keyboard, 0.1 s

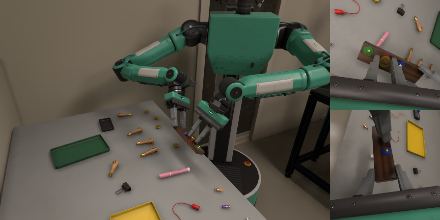R 56 488 788, 5 66 -75, -65 -55 -52, 43. L 108 486 708, -56 81 -16, -68 -34 64, 24. Camera 642, 0 47 88, 100 0 0

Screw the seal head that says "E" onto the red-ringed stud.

R> x10 L> z15
